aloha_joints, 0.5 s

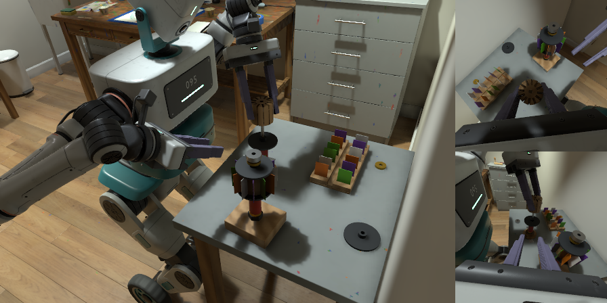R joints 145 97 -117 137 -44 62 -31, 306 -158 184, 21 81 -54, 97 -25 0, 36. L joints 149 31 -106 123 -59 59 46, 352 10 195, 36 -31 -88, -66 -75 0, 54. Torso joints 200. Base. Camera 686 -653 652, -44 65 -61, 85 51 -7
[2.608, 0.532, -1.859, 2.150, -1.024, 1.026, 0.807, 0.42, 2.526, 1.688, -2.038, 2.399, -0.774, 1.089, -0.550, 0.28, 0.200, 0.000, 0.000, 0.000]

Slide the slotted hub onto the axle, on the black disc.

[2.609, 0.518, -1.877, 2.146, -1.014, 1.017, 0.798, 0.34, 2.526, 1.688, -2.039, 2.398, -0.774, 1.089, -0.550, 0.28, 0.200, 0.000, 0.000, 0.000]
